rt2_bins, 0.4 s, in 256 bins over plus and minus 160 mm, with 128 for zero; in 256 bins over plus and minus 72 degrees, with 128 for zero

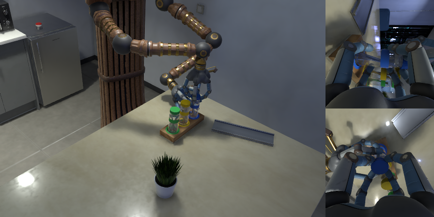R 785 30 182, 0 0 -100, 65 -76 0, 46, tips 0 -33 178, 34 -2 178, 3 32 177, -33 2 178. L 779 31 107, 99 5 -14, 6 71 70, 70, tips 0 46 178, 42 4 177, -5 -44 177, -45 -4 177. Base. Camera 1880 -950 1123, -67 46 -58, 53 84 6

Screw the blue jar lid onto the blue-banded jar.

0 128 128 127 128 128 97 215 128 128 128 128 131 128 124 128 129 127 124 128 128 129 128 128 128 128 183 128 128 128 128 128 128 128 128 128 128 128 128 128 128 128
